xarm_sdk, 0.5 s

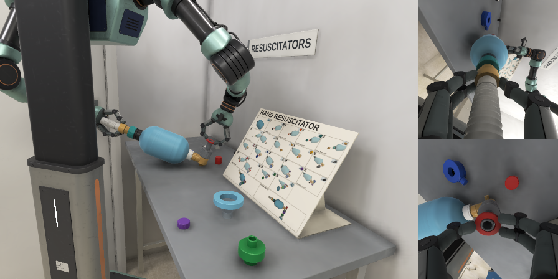R 292 -349 110, -8 38 -92, -5 -93 -37, 33, tips 0 -27 130, 12 22 131, -12 23 130. L 210 26 153, 7 -94 -33, 22 -31 93, 31, tips 0 24 144, 12 -25 146, -12 -24 145. Base. Camera -726 -608 396, 94 24 -25, 26 -96 4
right.set_servo_cartesian([292.5, -349.1, 109.5, -158.0, 5.3, -1.2])
right.set_gripper_position(220)
right.move_thumb(0.0, -27.1, 129.6)
right.move_index(11.5, 22.0, 130.5)
right.move_middle(-11.5, 23.2, 130.3)
left.set_servo_cartesian([209.7, 26.2, 153.0, 109.4, 10.7, 7.8])
left.set_gripper_position(212)
left.move_thumb(0.0, 24.2, 144.4)
left.move_index(11.5, -24.8, 145.7)
left.move_middle(-11.5, -23.9, 145.5)
base.move(0.0, 0.0, 0.0)

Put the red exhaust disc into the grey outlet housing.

right.set_servo_cartesian([290.8, -344.4, 97.7, -158.0, 5.3, -1.2])
right.set_gripper_position(120)
right.move_thumb(0.0, -22.3, 127.7)
right.move_index(11.5, 19.8, 130.3)
right.move_middle(-11.5, 19.3, 129.2)
left.set_servo_cartesian([209.8, 26.2, 153.3, 109.3, 10.7, 7.8])
left.set_gripper_position(114)
left.move_thumb(0.0, -14.6, 122.5)
left.move_index(11.5, 8.3, 131.6)
left.move_middle(-11.5, 7.3, 131.9)
base.move(0.1, 0.1, 0.0)
